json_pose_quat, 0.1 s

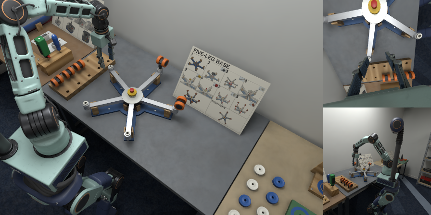R 511 59 212, 0 2 -100, -100 9 0, 61. Base. Camera -228 -565 1091, 55 23 -80, 43 -90 4
{"arm": {"position": [0.511, 0.059, 0.212], "rotation": [0.008, -0.675, 0.738, 0.006], "gripper": 0.061}, "base": [0.000, 0.000, 0.000]}

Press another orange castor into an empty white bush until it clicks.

{"arm": {"position": [0.514, 0.123, 0.205], "rotation": [0.011, -0.662, 0.750, 0.008]}}
